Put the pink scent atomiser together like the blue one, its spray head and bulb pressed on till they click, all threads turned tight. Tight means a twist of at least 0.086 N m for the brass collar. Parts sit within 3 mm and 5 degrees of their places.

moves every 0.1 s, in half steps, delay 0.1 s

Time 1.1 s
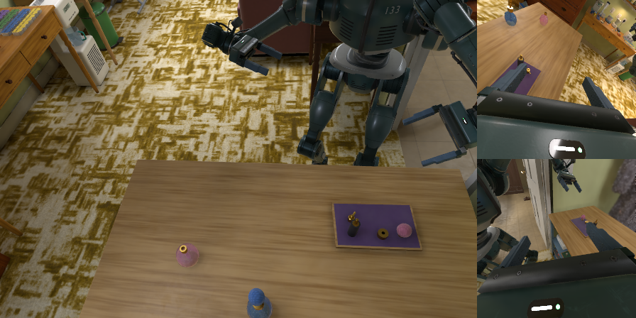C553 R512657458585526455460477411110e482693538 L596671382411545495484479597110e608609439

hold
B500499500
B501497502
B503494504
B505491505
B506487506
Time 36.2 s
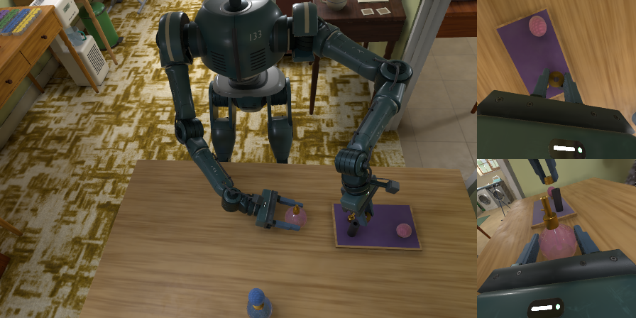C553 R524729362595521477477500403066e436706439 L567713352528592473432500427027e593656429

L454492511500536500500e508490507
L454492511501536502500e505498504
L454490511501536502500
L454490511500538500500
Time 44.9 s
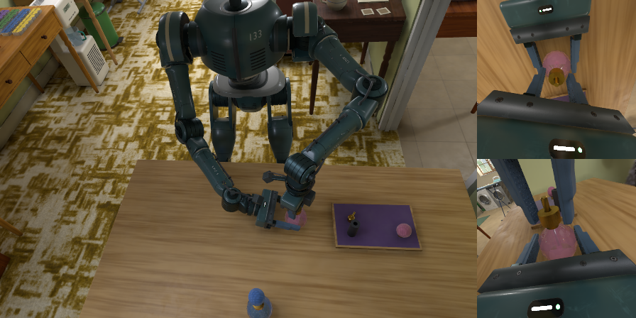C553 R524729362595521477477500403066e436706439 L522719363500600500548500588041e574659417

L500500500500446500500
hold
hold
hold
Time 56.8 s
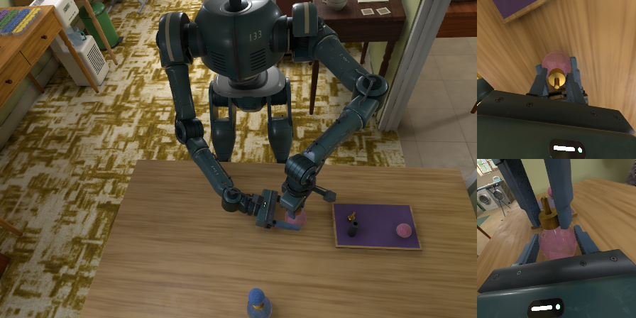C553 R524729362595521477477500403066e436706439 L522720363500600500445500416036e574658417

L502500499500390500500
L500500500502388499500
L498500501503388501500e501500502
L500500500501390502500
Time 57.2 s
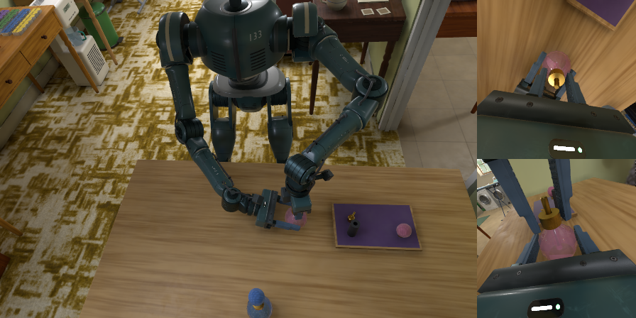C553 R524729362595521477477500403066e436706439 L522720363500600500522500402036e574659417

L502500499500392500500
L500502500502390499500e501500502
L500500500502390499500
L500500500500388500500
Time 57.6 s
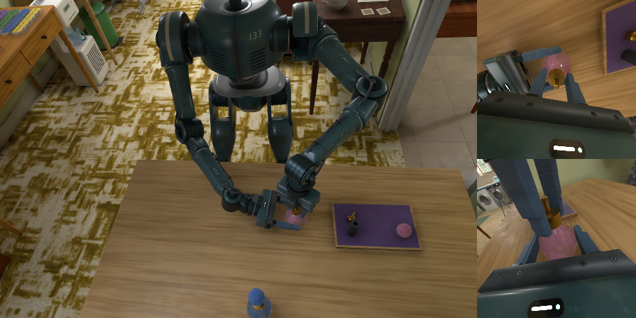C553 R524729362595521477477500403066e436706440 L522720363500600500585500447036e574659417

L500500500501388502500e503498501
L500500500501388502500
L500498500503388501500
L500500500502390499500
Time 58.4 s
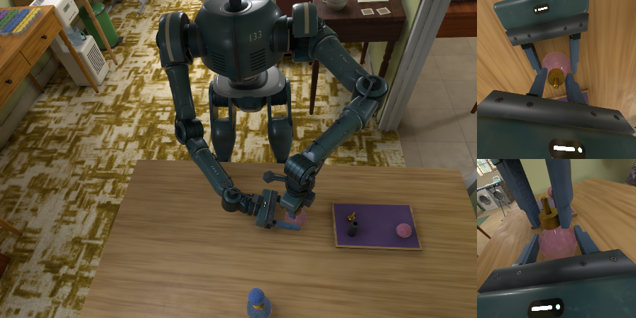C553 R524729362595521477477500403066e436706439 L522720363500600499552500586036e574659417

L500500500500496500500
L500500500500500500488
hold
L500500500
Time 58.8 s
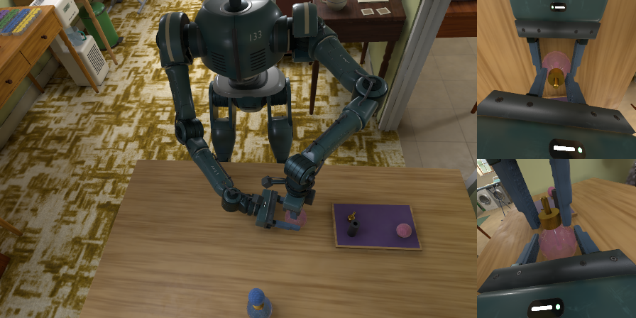C553 R524729362595521477477500403066e436706439 L522720363500600500541500591036e574659417

hold
hold
hold
L501500502500544500500
L501500502500588500500
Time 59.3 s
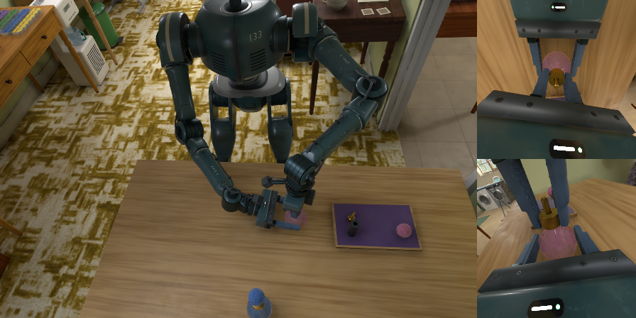C553 R524729362595521477477500403066e436706440 L522720363500600499544501590028e574659417

L500500500500610500500
L500500500500612500500e500492500
L500500500500612500500
L501500502498612501500
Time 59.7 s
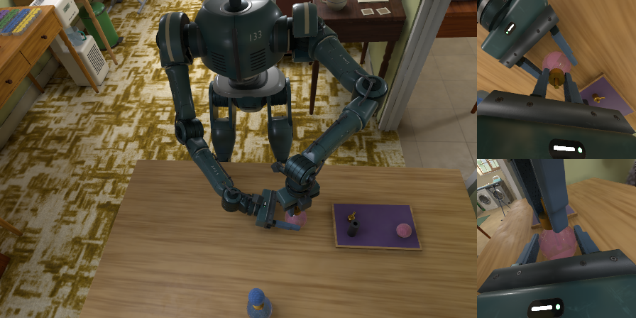C553 R524729362595521477477500403066e436706439 L522720363500600500594500534028e574659417

L501500502498612501500
L500500500497612499500
L500500500499610498500e496494497
L500500500499612498500
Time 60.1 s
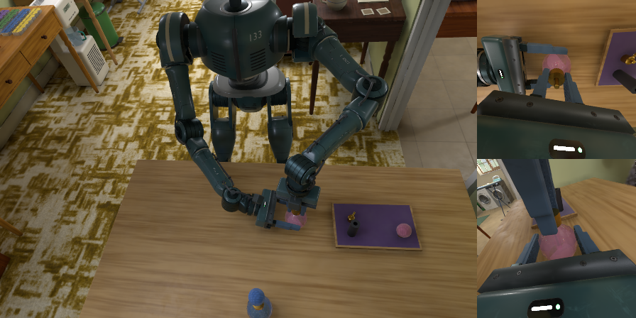C553 R524729362595521477477500403066e436706439 L522720363500600500585500447028e574659417

L501500502500612500500
L501500502498612501500
L501500502497610499500e503496501
L498500501499608498500
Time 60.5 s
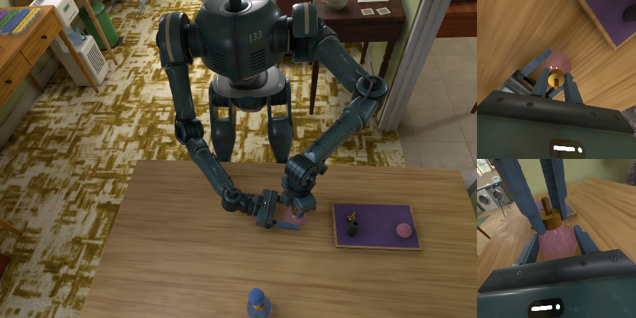C553 R524729362595521477476500403066e436706440 L523720363500600499521499402028e575659417

L497500499500582500500
R500500500 L500500500500480500500
L501500502
hold
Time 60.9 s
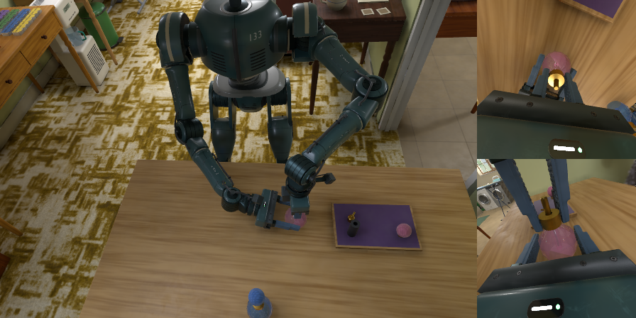C553 R524729362595521477477500403066e436706440 L523720363500600500510500400028e574659417

hold
hold
L500500500500544500500e500496500
L500500500498586501500
L498500501498602501500
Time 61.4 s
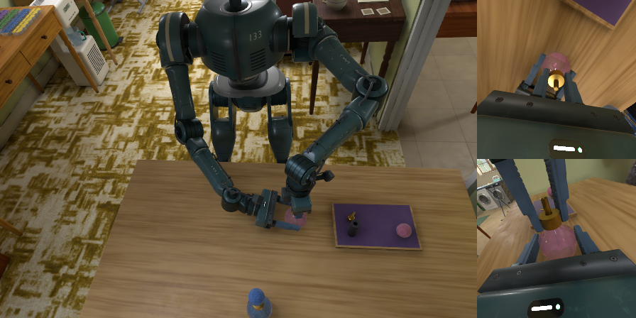C553 R524729361595521477476500403066e436706440 L523720363500600500502500400029e574659417

L498500501499592498500
R500500500502500499500 L499500503499566498500e499492498
L499502503500542500515
L501500502500522500500
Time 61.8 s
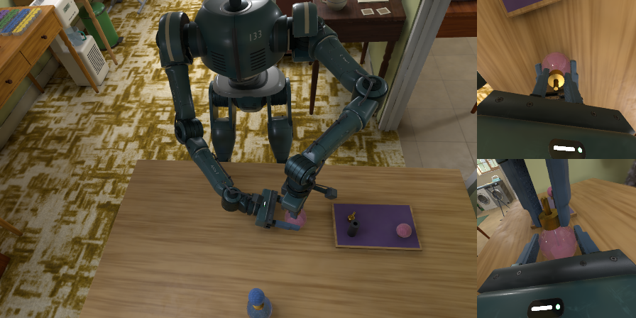C553 R524729362595521476476499403066e435707440 L522720363500600499441499419029e574658417

hold
R500500500 L500500500500504500500
hold
hold
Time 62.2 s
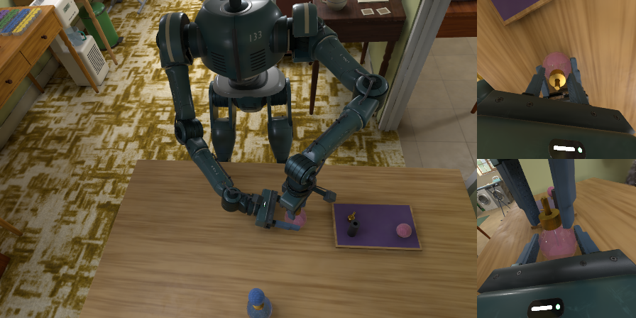C553 R524729362595521477476500403066e436707440 L523720363500600499435499424044e574658417

hold
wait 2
L500498500500508500500
L500492500500516500510
L503474501500514500500
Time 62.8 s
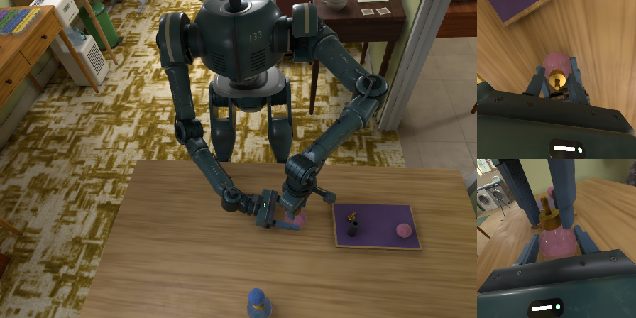C553 R524729362595521477476500403066e436707440 L523720363500600499432500426044e574658417

L504454500497508499500
L515442499489510497500
L527444499480516492500
L537462501476520490500
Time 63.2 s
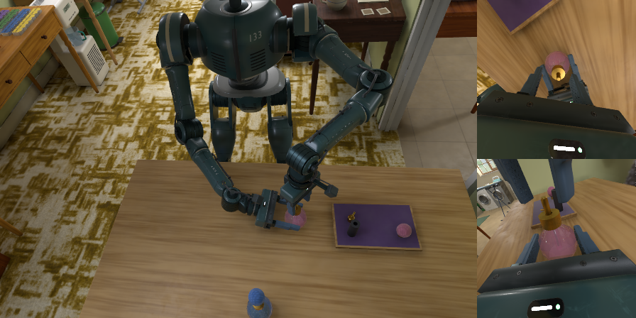C553 R524729362595521477476500403066e436707440 L526709363502600492425496434054e579653419

L540486499474522489500
L540504499474524489500
L540510499474524489500
L538514500472524490500e545500533
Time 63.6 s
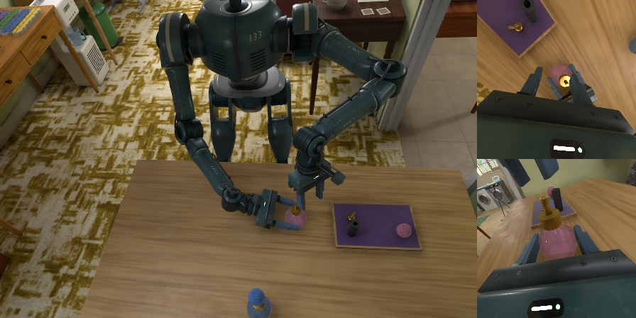C553 R524729362595521477476500403066e436707439 L534708363507596472414491449054e588653425

L538516498472522490500
L538516498472524490500
L538516500474524489500
L538514500474522489500
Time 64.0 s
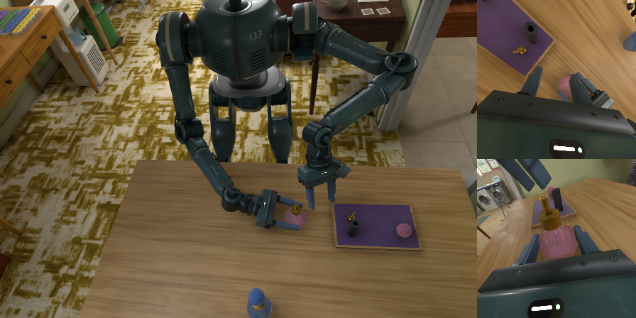C553 R524729362595521477476500403066e436706440 L541711363507589455407490464054e595653431

L537516501474522489500
L537516501472524490500
L538516500472524490500
L541518501474522489500
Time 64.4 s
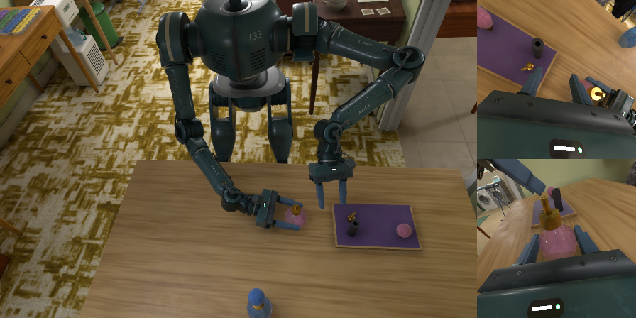C553 R524729362595521477476500403066e436706440 L550715363504576435401492485054e606657443

L542518502474522489500
L543518504475520491500
L543520504477518492500
L540520503486512494500
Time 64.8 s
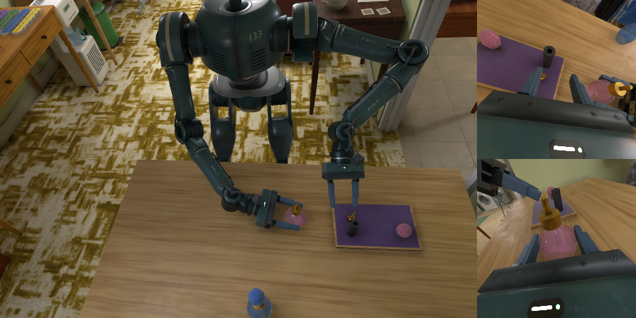C553 R524729362595521477476500403066e436706440 L559719364498563422400498501054e612659454

L534518504492508498500
L520510503
L508504502
hold
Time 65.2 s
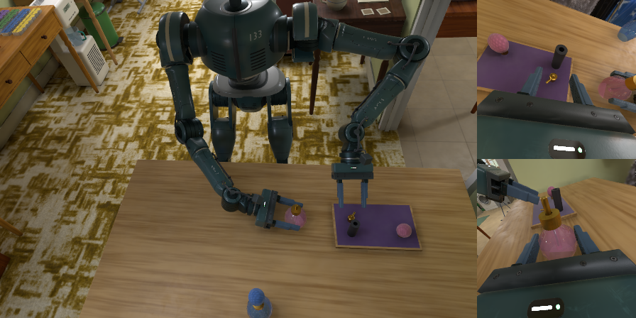C553 R524729362595521477476500403066e436706440 L564721364496560420400500504054e614660458

hold
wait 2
L501516493500500500490
L500532487
L500544482502500499500
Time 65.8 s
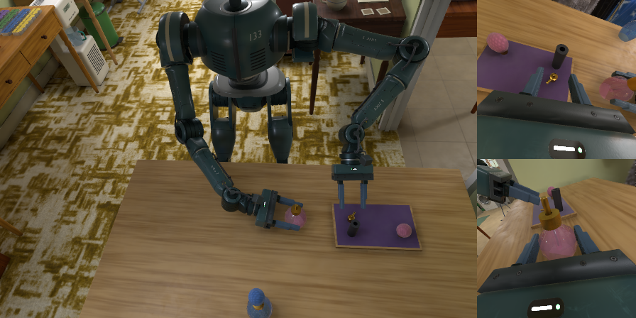C553 R524729362595521477476500403066e436706440 L564724363496560420400500504044e613661456

L500546482
L500540487
L499530489
L499514494
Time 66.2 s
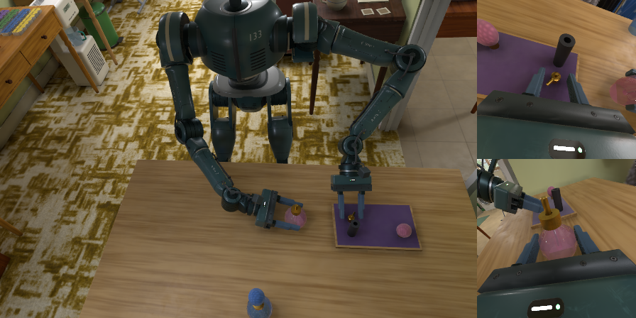C553 R524729362595521477476500403066e436706440 L564732360497561421400500504044e611664453

L501504497
hold
L501500502500502500460
L500500500500502500460
L500500500502500499460
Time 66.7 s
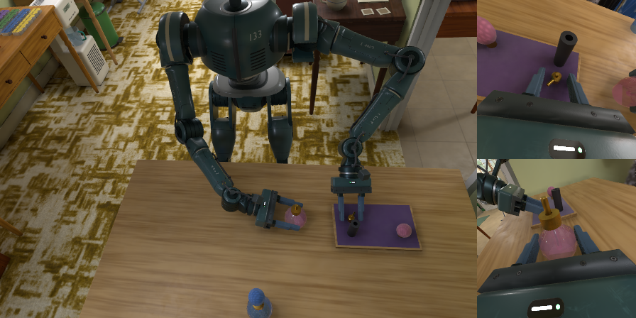C553 R524729362595521477476500403066e436706440 L564733360496561421400500505042e611665452

L500500500500500500467
L498500501500500500500
hold
L499496498
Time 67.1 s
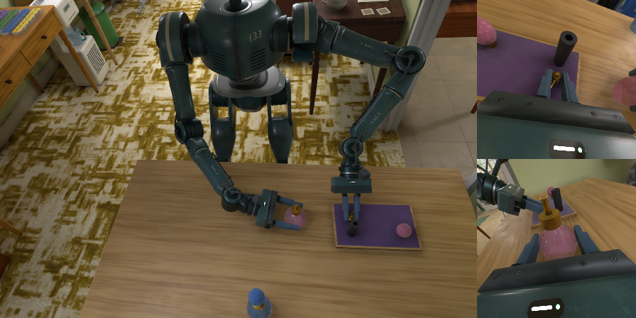C553 R524729362595521477476500403066e436706440 L564733360496561421400500505018e611665452

L499476498
L496450500
L479426500499504498500
L457414500499508498500e503464496
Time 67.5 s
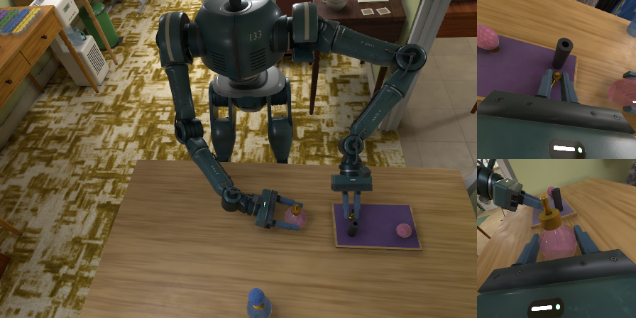C553 R524729362595521477476500403066e436706440 L563728360496561421400500505018e611663453

L429424499500512500500e490470476
L409442499500514500500e479484461
L395456499500516500500
L392466501500516500500
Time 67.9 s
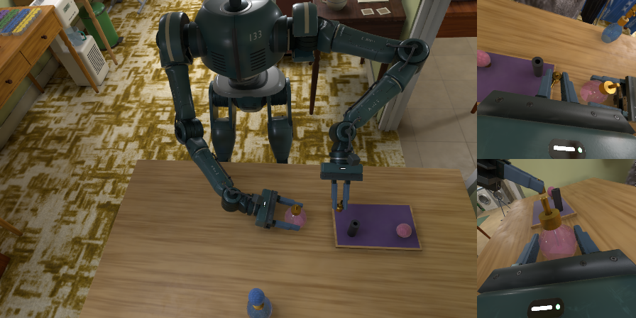C553 R524729362595521477476500403066e436706440 L550712360491561421401501513018e610657449

L394472500500516500500
L404480499501514502500
L425492499
L448502501500504500500
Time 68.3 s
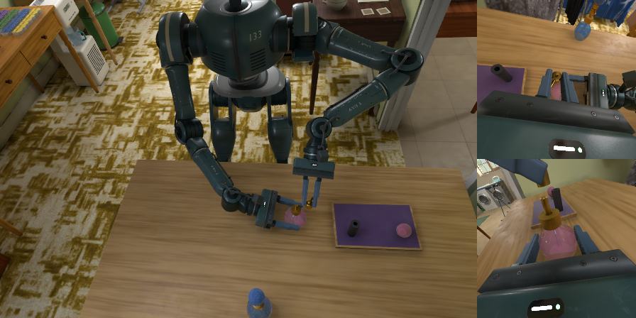C553 R524729362595521477476500403066e436706440 L526706360481561423403500524018e600656436

L473506501
hold
hold
hold
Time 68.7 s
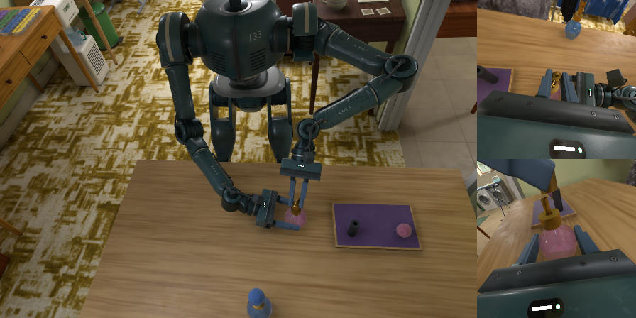C553 R524729362595521477476500403066e436706440 L521707360481561423403501525018e598657433

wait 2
L502500504
L503500510
L504500512
L505500509
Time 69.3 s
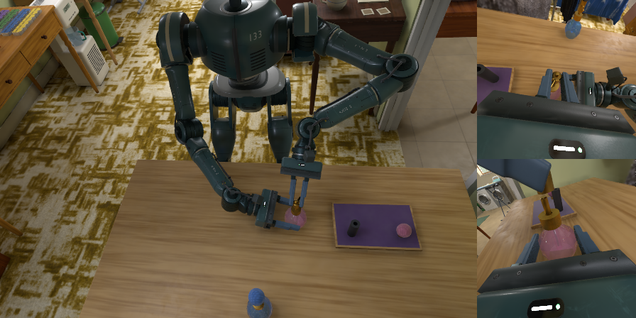C553 R524729362595521477476500403066e436706440 L521707361480561423403501525018e598657434

L503504505
L501510502
L500512500
L500514500
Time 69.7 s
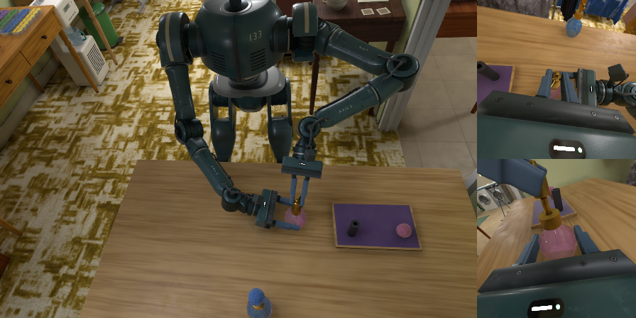C553 R524729362595521477476500403066e436706440 L522708362481561423403501525018e599658435

L500510500
L500508500
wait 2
L500510500
L500514500
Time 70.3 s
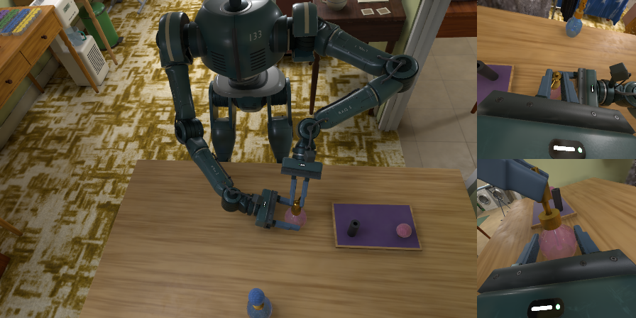C553 R524729362595521477476500403066e436706440 L522709362480560423403501525018e599658435

L501518502
L501522502
L501526502
L501526502
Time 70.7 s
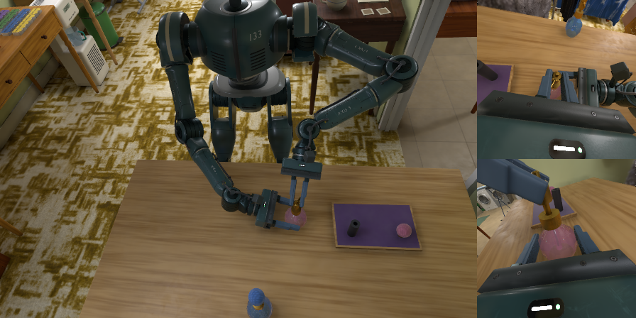C553 R524729362595521477476500403066e436706439 L522710362480560422403501525018e599659435

L500532500
L500536500
L503540501
L503544501
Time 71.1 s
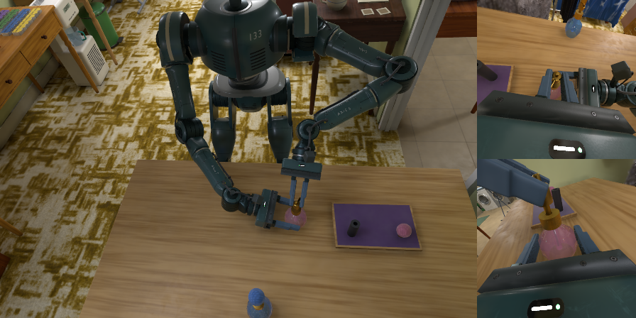C553 R524729362595521477476500403066e436706439 L522710362480558421403501525018e599660435

L503548501
L500550500
R501502497 L501502497500500500500
hold
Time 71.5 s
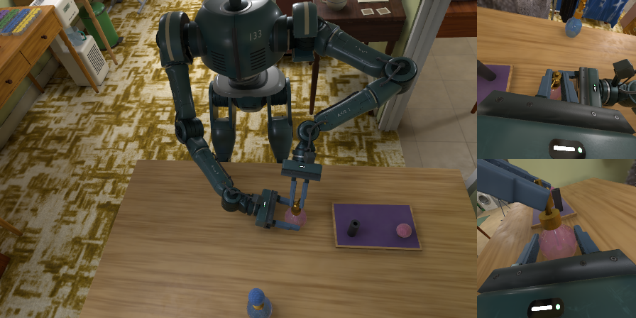C553 R524729362595521477476500403066e436706439 L522711362480558421403501526018e599661435

hold
hold
hold
hold
L500496500
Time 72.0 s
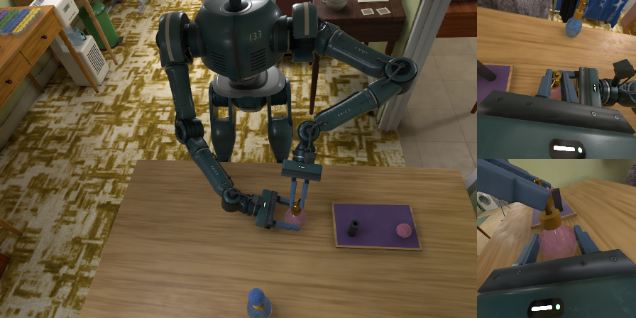C553 R524729361595520477476500403066e436706439 L522711361480558421403501526018e599661435

L500492500
hold
L500492500500500500500
hold
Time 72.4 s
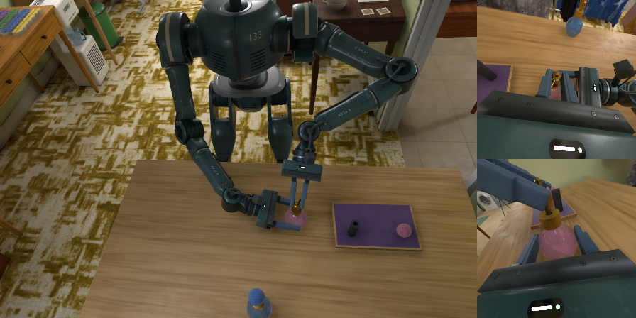C553 R524729361595520477477500403066e436706439 L522711361480559421403501525018e599660435

hold
hold
L500500500500500500500
hold
hold
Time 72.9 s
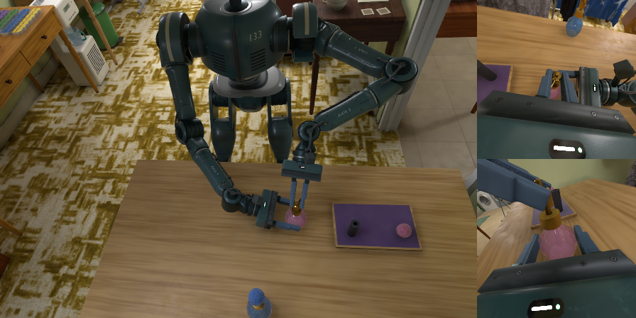C553 R524729361595520477476500403066e436706439 L522711361480559422403501526018e599660435

L501498502
L500500500
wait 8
L500500500500500500510
hold
hold
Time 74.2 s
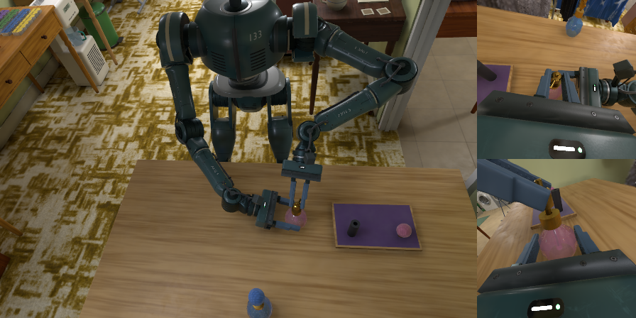C553 R524729361595520477476500403066e436706439 L522711361480559422403501525025e599660435

hold
L500492500500500500532
L500466500498500501500
L511442499498498501500
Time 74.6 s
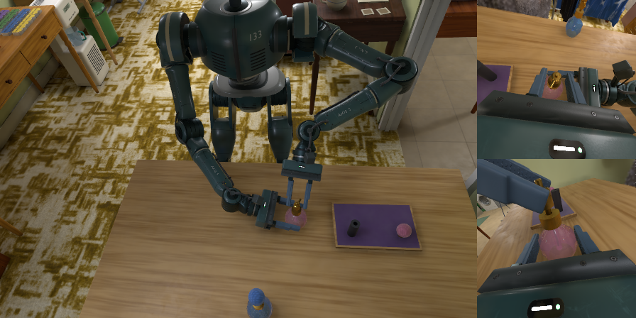C553 R524729361595520477476500403066e436706439 L522710361480559422403501525041e599660435

L534430496498492501500
L561442490500484500500
L586476483500476500500
L601512480500472500500
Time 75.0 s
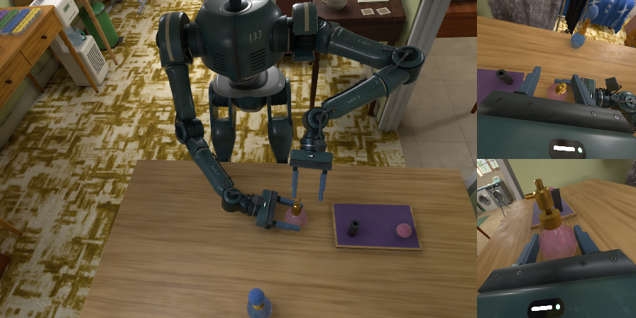C553 R524729361595520477476500403066e436706439 L533697359488558419401500515060e604655441

L607530479498470501500
L605534480498472501500
L606536482498472501500
L608534481500470500500
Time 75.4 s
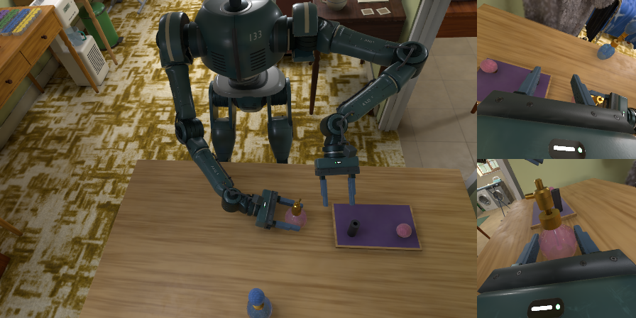C553 R524729361595520477476500403066e436706439 L555704355504557418400500495060e609657448

L606534482499470498500e513502520
L606534482500472500500
L604534483498472501500
L601534485498474501500
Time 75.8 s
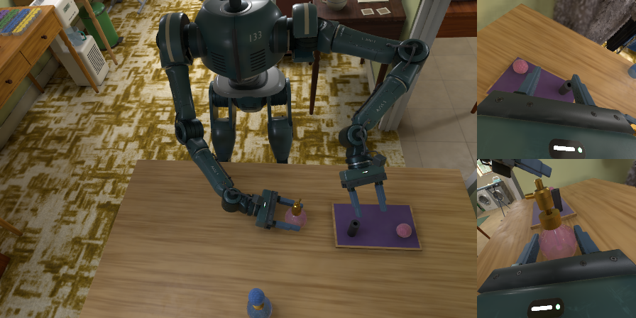C553 R524729361595520477476500403066e436707439 L575710352519557420403500477060e611658451

L593536487500478500500
L578530488500486500500
L556524490500492500500
L536518495
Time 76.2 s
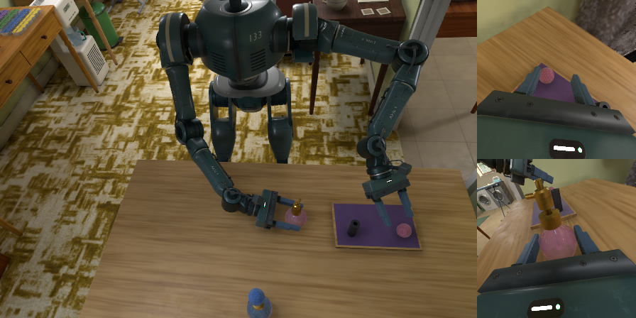C553 R524729361595520477476500403066e436706439 L594718349530557423407499463060e612660453

L516508496
L504502498
hold
hold
L502514495
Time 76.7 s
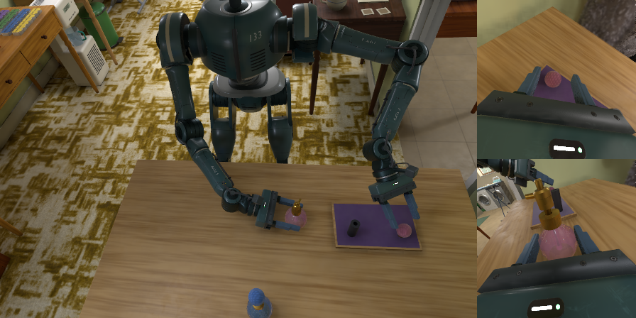C553 R524729361595520477476500403066e436706439 L597719349530557423407499463060e612661453

L503530489
L504542486
L507544487
L505538488
